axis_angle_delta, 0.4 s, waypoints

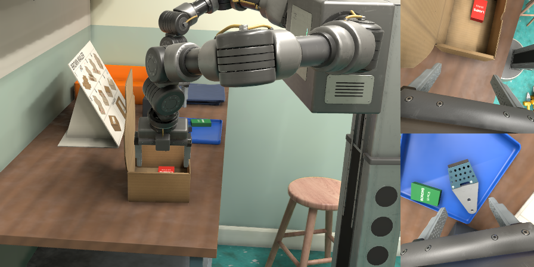R 443 -458 83, 0 0 -100, 84 55 0, 84. L 489 205 136, -2 -42 -91, -100 4 0, 100. Base. Camera 521 1539 653, -8 -94 -32, -100 8 4

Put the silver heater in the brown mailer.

right position: -0.1 -0.8 -0.1; rotation: -0.78 -0.25 0.57 0.5
left position: 0.0 0.1 0.0
base: 0.0 0.0 0.0
